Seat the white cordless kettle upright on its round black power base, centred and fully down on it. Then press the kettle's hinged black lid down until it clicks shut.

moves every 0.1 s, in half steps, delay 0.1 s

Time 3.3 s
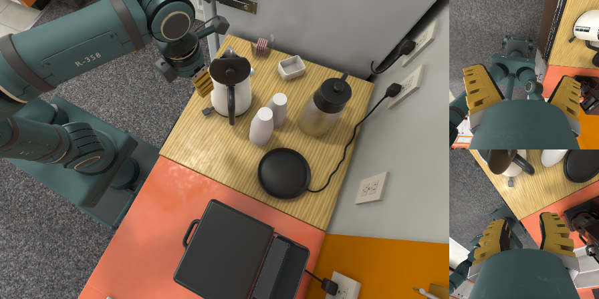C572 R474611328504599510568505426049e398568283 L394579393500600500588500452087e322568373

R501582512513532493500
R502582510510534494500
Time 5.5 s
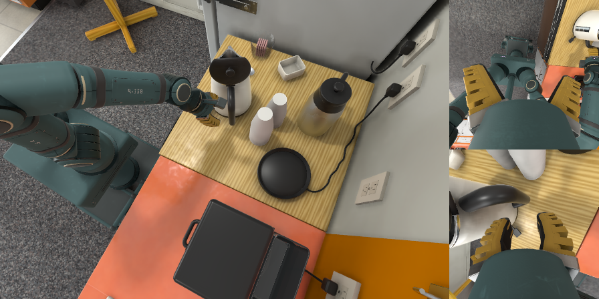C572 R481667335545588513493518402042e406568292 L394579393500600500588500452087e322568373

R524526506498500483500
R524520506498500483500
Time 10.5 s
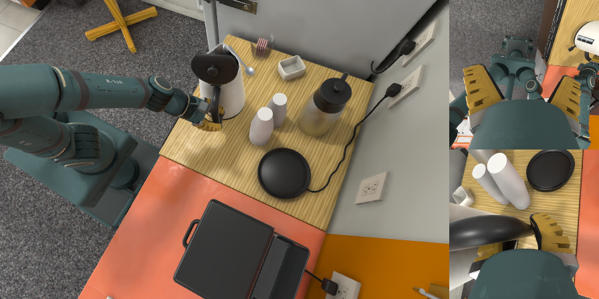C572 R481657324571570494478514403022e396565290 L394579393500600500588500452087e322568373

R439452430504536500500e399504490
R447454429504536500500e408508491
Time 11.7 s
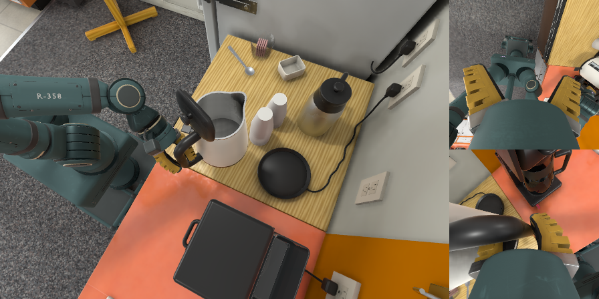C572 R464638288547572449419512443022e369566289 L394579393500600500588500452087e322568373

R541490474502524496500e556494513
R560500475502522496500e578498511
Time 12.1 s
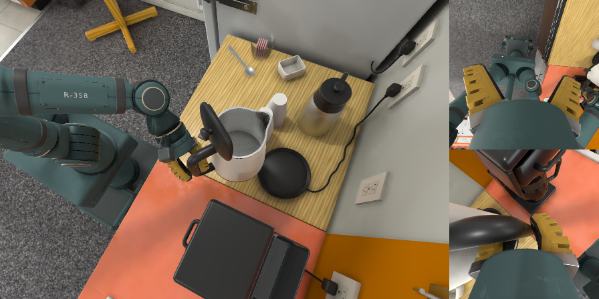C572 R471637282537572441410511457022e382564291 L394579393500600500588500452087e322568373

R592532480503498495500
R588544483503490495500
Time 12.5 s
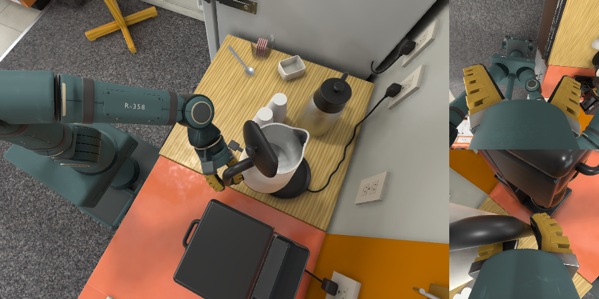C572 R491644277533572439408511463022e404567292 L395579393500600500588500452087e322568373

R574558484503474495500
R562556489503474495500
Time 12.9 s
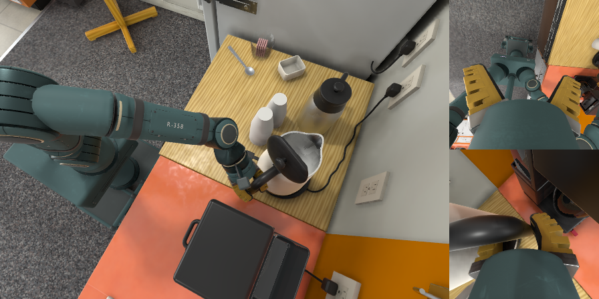C572 R509659272544572446416511447022e420573291 L395579393500600500588500452087e322568373

R522532498505488496500
R511522501505492496500
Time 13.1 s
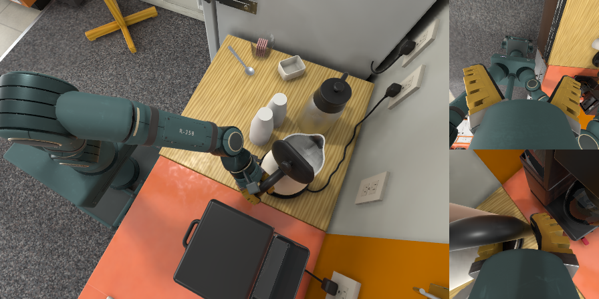C572 R513663272547572449419512442022e425576290 L395579393500600500588500452087e322568373

R504510502
R499502502505498496500
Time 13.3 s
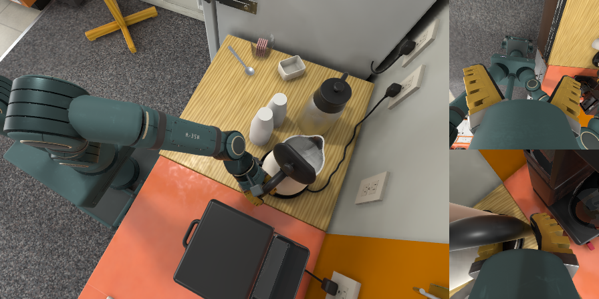C572 R515668271549572451422512439022e427577290 L395579393500600500588500452087e322568373

hold
R497494501503498495500
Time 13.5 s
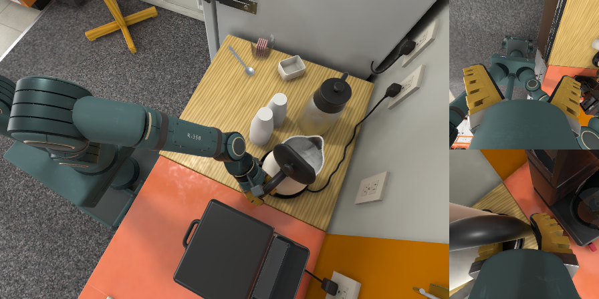C572 R515669271549572451422512439022e428577290 L395579393500600500588500452087e322568373

R499494502504500493500
R499494502504500493500
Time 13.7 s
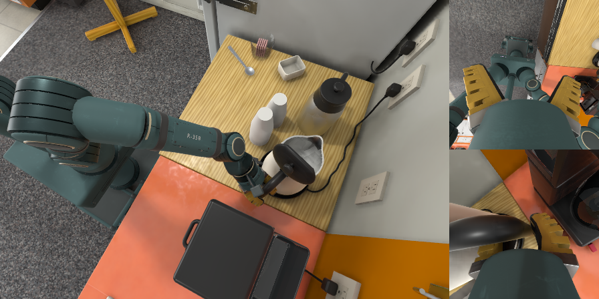C572 R515669271550572451422512438022e428577290 L395579393500600500588500452087e322568373

hold
hold
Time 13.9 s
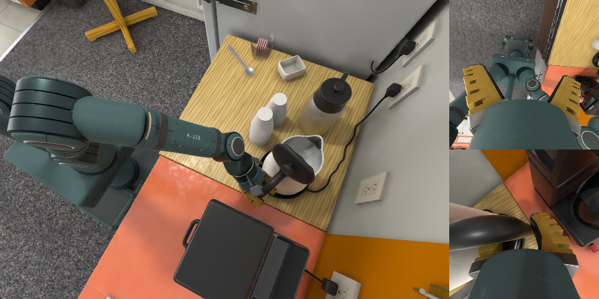C572 R516669271550571451422513438022e428577290 L394579393500600500588500452087e322568373

hold
hold
R497492501503500495500
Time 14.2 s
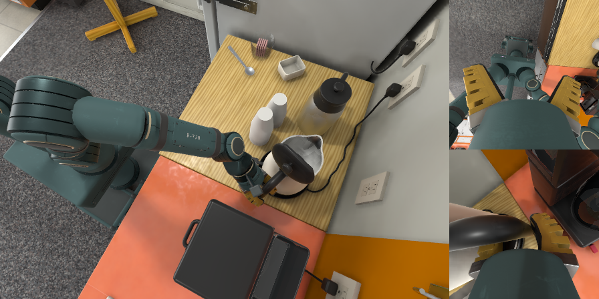C572 R515669271551571451423513438022e428577290 L395579393500600500588500452087e322568373

R497490501
hold
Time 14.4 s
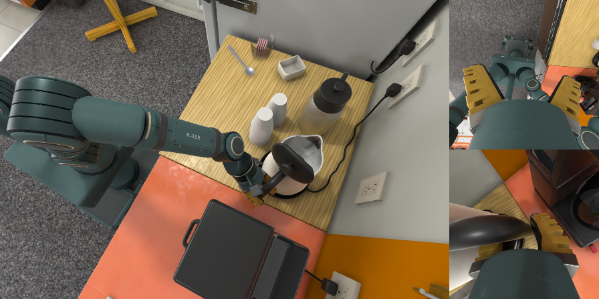C572 R515669271551570451423512438022e428577290 L395579393500600500588500452087e322568373

hold
hold
R499498502
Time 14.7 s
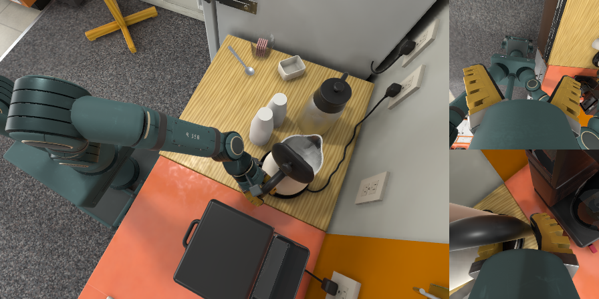C572 R515668271551570451423513438022e428577290 L395579393500600500588500452087e322568373

R499502502504500493500
R499508502
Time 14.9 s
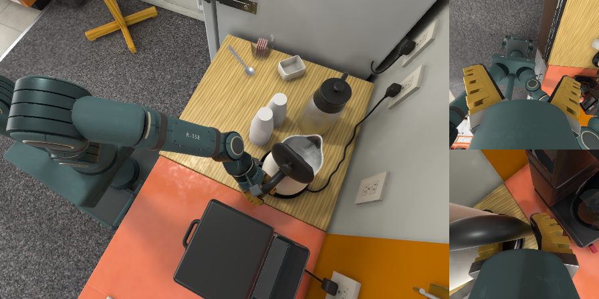C572 R515669271551570451423513438022e428577290 L395579393500600500588500452087e322568373

R500512500503500495500
R500512500
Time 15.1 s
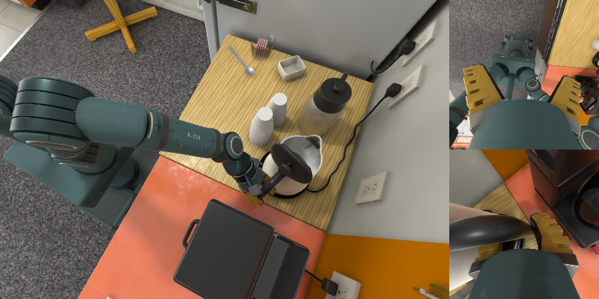C572 R515671271552570451423513438022e429578290 L394579393500600500588500452087e322568373

R499510502
R498504504
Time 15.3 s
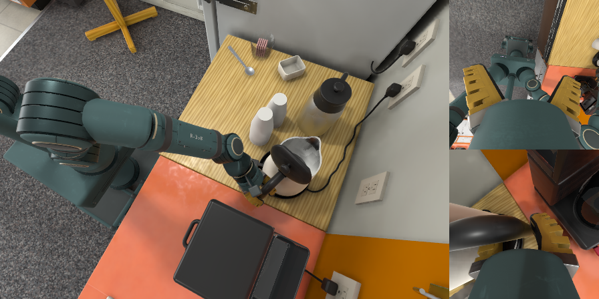C572 R516672271552569450423513438022e430579290 L395579393500600500588500452087e322568373

R498500504
R499500502
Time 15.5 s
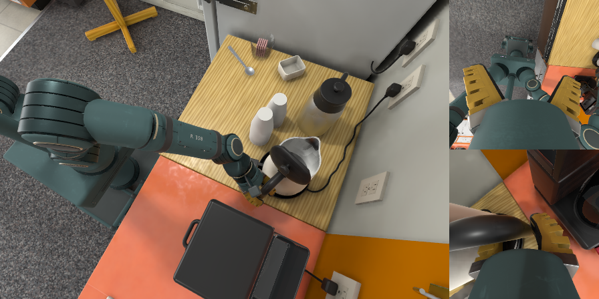C572 R515673271552569450423514438022e430579290 L394579393500600500588500452087e322568373

hold
hold
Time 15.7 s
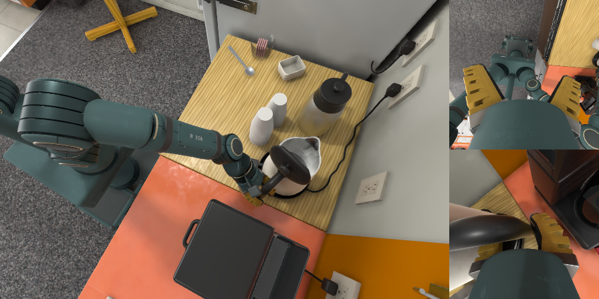C572 R515673271552569451423514438022e430579290 L394579393500600500588500452087e322568373

R499496502505500496500
hold
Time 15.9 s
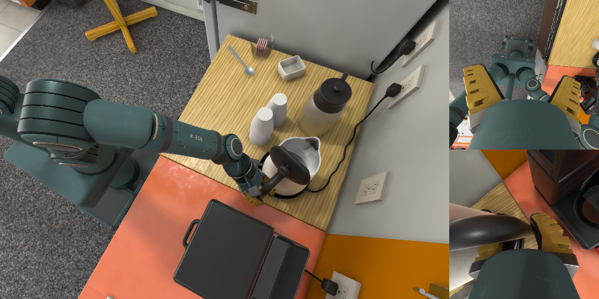C572 R515673271552569451423514438022e430579290 L394579393500600500588500452087e322568373

hold
hold
R497496501
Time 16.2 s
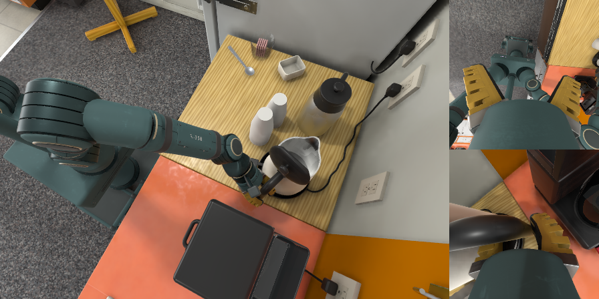C572 R515673271553569451423515438022e430579290 L394579393500600500588500452087e322568373

hold
hold
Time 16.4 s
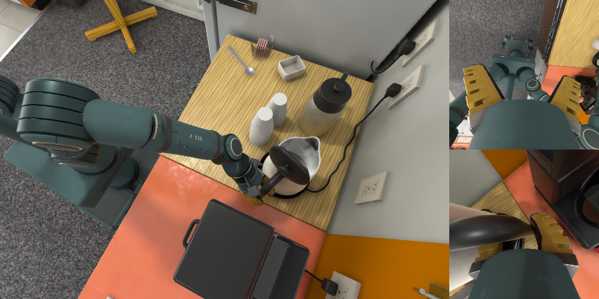C572 R515673271553569451423515438022e430579290 L394579393500600500588500452087e322568373

hold
R499496502504500497521
R502500501499500502500
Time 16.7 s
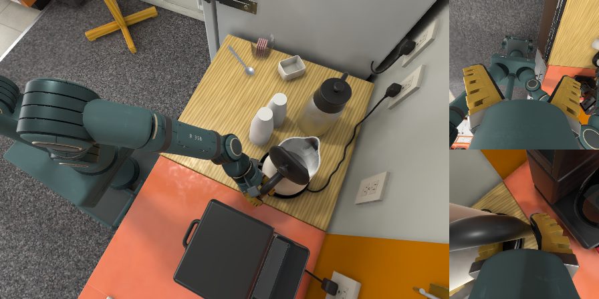C572 R515673271553569451423515438022e430579290 L394579393500600500588500452087e322568373

R502502501496500503500
hold
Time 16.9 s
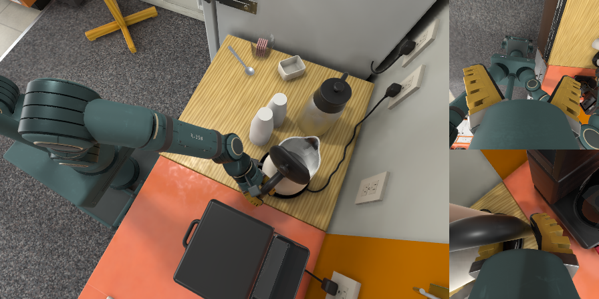C572 R515673271552569450422514438022e431579290 L394579393500600500588500452087e322568373

hold
hold
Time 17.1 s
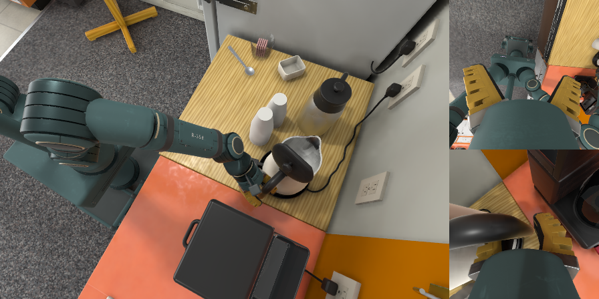C572 R516673272551569449422512438041e431579290 L394579393500600500588500452087e322568373

hold
hold
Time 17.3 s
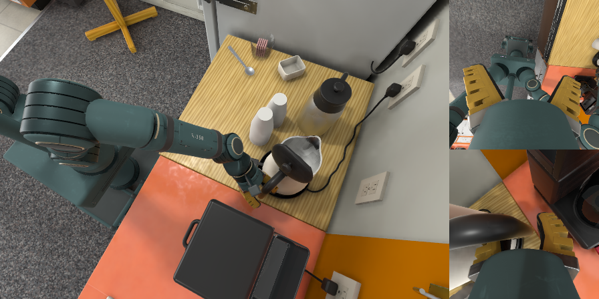C572 R515673271552569450422513438042e431579290 L394579393500600500588500452087e322568373

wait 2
R500502500
hold
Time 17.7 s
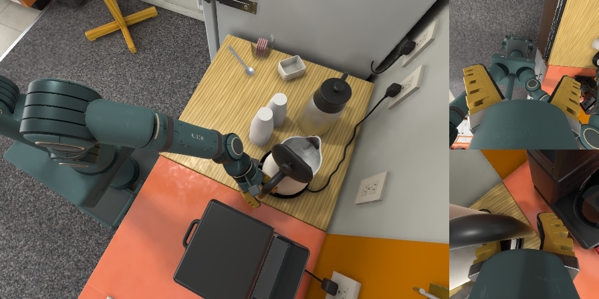C572 R515673271552569450422513438042e431579290 L394579393500600500588500452087e322568373

hold
hold
R496498507504500502500
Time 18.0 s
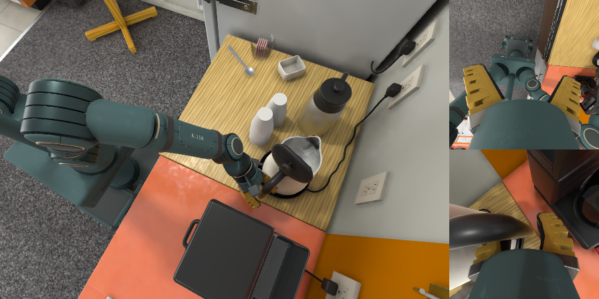C572 R515673271552569450423513438042e431579290 L394579393500600500588500452087e322568373

R490494515507500504500
R480486526513500509500
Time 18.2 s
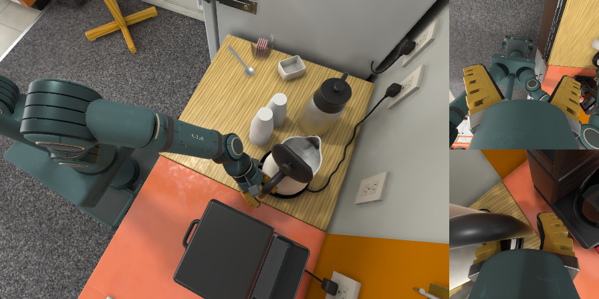C572 R515673272551570450422513438042e431579290 L394579393500600500588500452087e322568373

R474478534519500512500
R470472536522500514500
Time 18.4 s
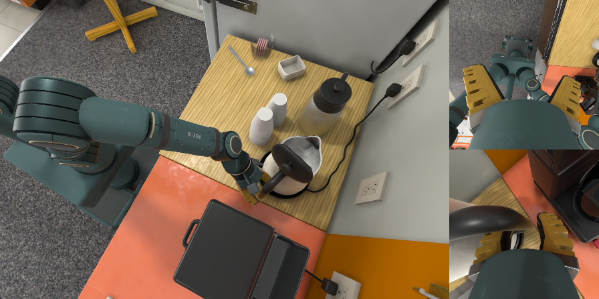C572 R513672274549574454422514439042e428578290 L394579393500600500588500452087e322568373

R468464535524500515460
R470448527521500516460
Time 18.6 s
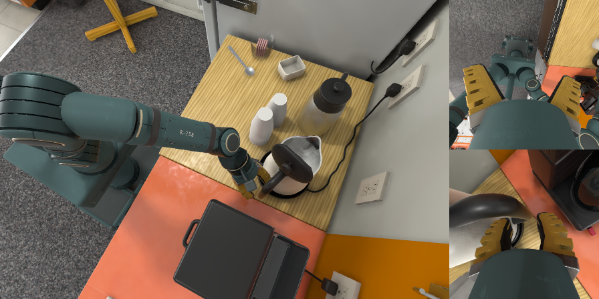C572 R511670277547578458422514440042e424575291 L394579393500600500588500452087e322568373

R471430517519500515460
R480416499514502512500
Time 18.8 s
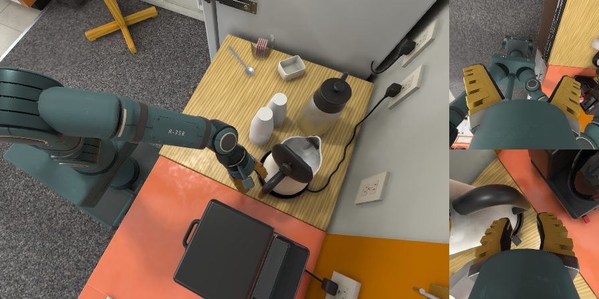C572 R507664282541585466421515441042e419572291 L394579393500600500588500452087e322568373

R493408483508504511472
R509406469503504511500
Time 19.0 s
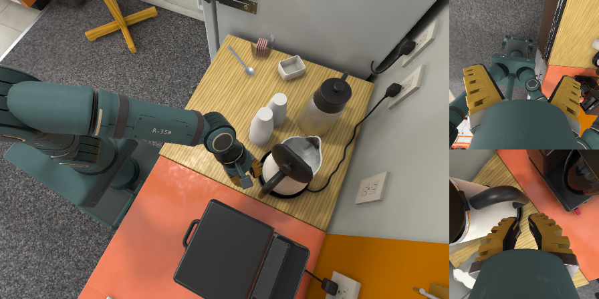C572 R504655282537588471420515442003e413570291 L394579393500600500588500452087e322568373

R524410463502502510500
R547422466499504511500
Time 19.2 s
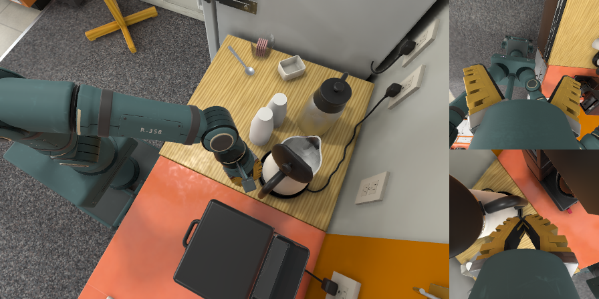C572 R505645279533590472418513444000e410569291 L394579393500600500588500452087e322568373

R565442475496506512500
R571470498496504512500
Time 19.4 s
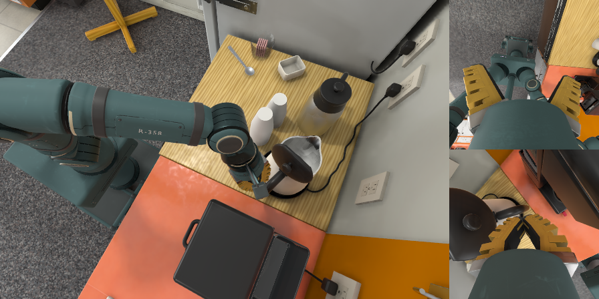C572 R509635275530591472417510445000e413570290 L394579393500600500588500452087e322568373

R567490523498504508500
R559496538497504505500
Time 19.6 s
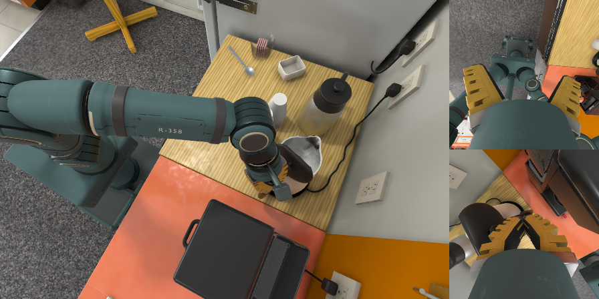C572 R515632274526592470416506446000e421573291 L394579393500600500588500452087e322568373

R550496542498502504500
R544500541498502504500
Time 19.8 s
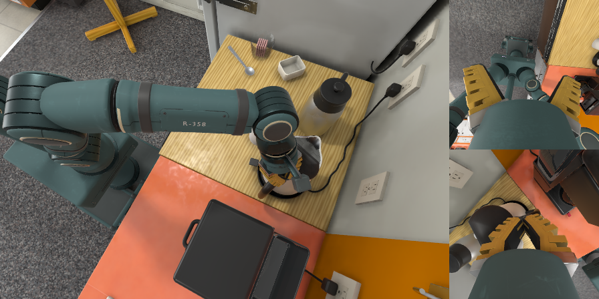C572 R522631277523593470415504447000e428577292 L394579393500600500588500452087e322568373

R543504538
R540512536499500502500
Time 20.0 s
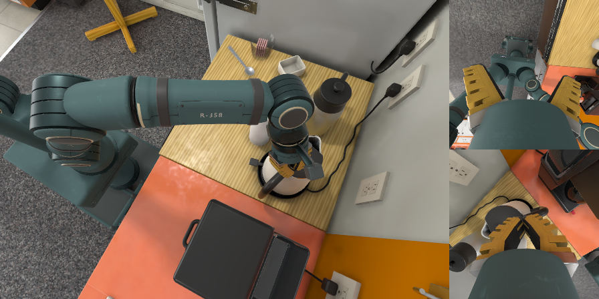C572 R528630283521593469415502448000e434581293 L394579393500600500588500452087e322568373

R536518535499500502500
R533524528
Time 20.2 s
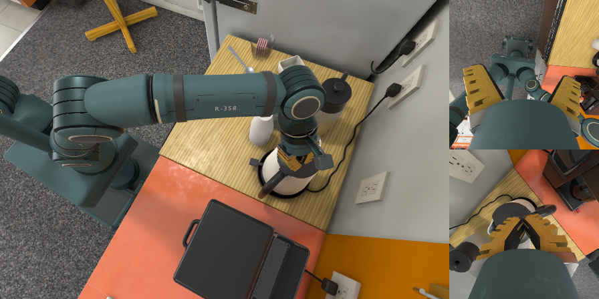C572 R532631286520593468415501448000e439584295 L394579393500600500588500452087e322568373

R527526525
R521528520
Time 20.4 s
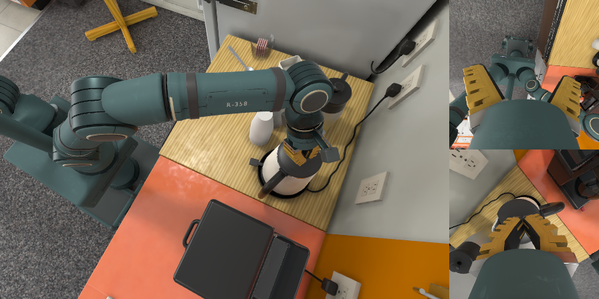C572 R535633290519593468415500448000e443587297 L394579393500600500588500452087e322568373

R517528515
R512526511
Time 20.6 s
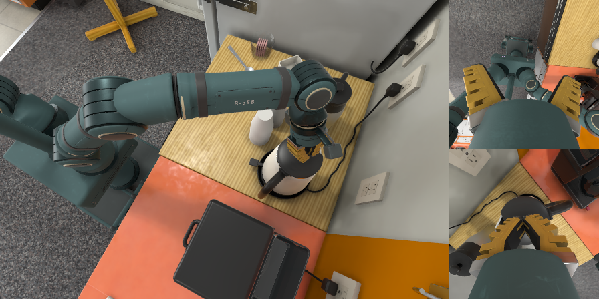C572 R539637293519593468415500448000e445589298 L394579393500600500588500452087e322568373

R508522506
R505522503e507508495
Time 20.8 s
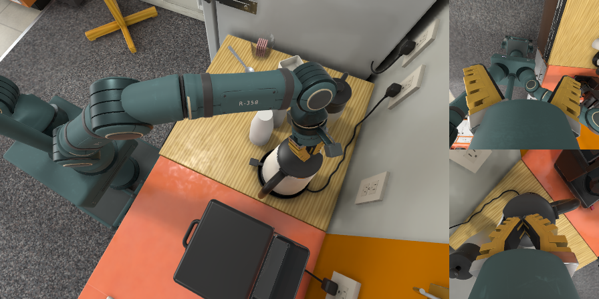C572 R540640294520593468415500448000e447591299 L394579393500600500588500452087e322568373

R504524500
R503526499
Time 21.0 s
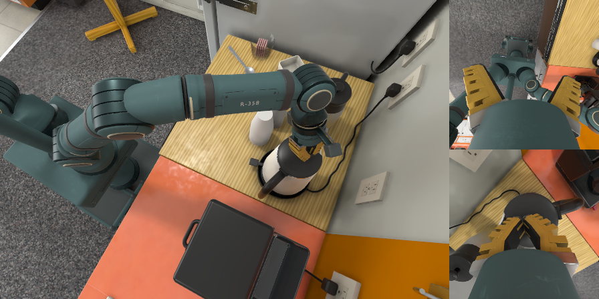C572 R541641294520593468414500448000e447591298 L394579393500600500588500452087e322568373

R503530499
hold
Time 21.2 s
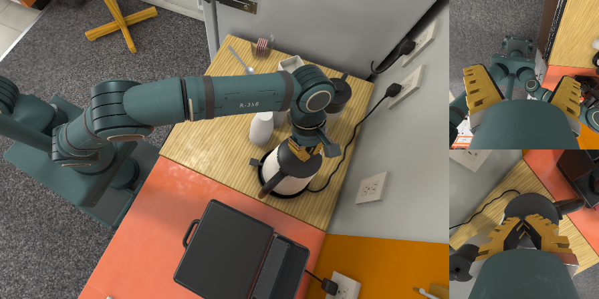C572 R541641294521592468415501448000e447591298 L394579393500600500588500452087e322568373

hold
R503518499
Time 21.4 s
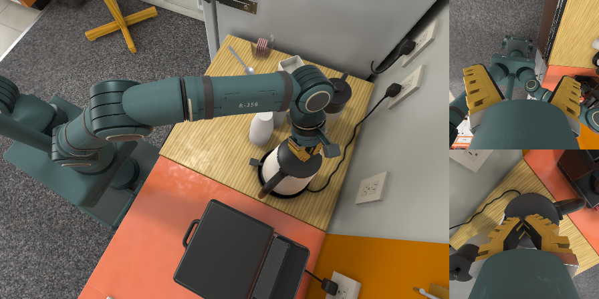C572 R541641294521592468415502448000e447591298 L394579393500600500588500452087e322568373

R499506502500500504540
R489482508498500504540
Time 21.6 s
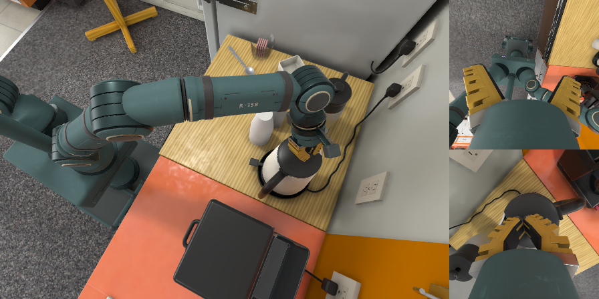C572 R541641294521593469415502448000e447591298 L394579393500600500588500452087e322568373

R475456518499500502540
R456444529500500500540
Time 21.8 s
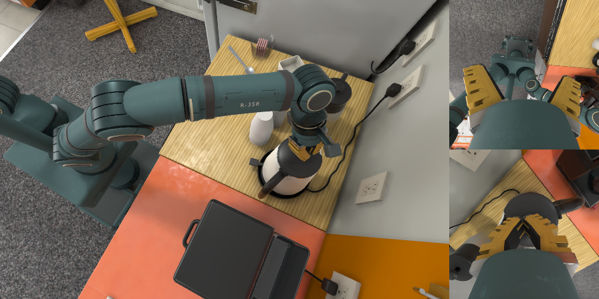C572 R540640295520593468415500448000e447591298 L395579393500600500588500452087e322569373

R441452535500500500540
R436464537499500502540
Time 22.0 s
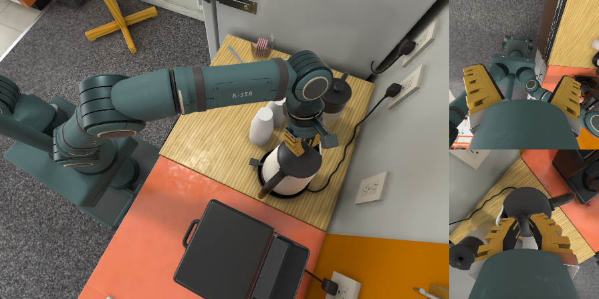C572 R536634298520593468415501448028e443587299 L394579393500600500588500452087e322569373

R437470539499500502540
R443474536500500500540
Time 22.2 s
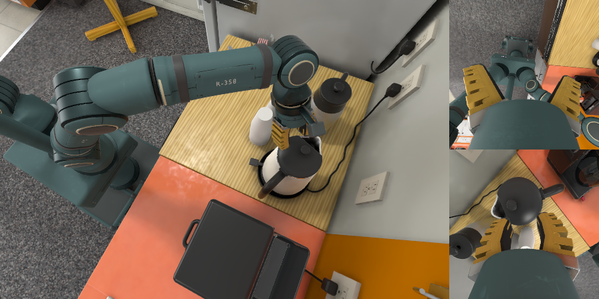C572 R529630302520593468415500448042e437582298 L394579393500600500588500452087e322569373

R454480528500500500531
R470488518
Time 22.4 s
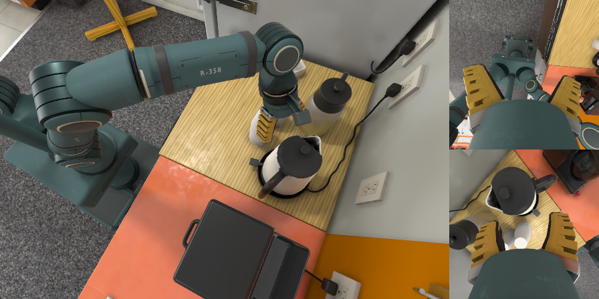C572 R522627306520593468415500448080e431578298 L394579393500600500588500452087e322569373

R483494511
R493498505
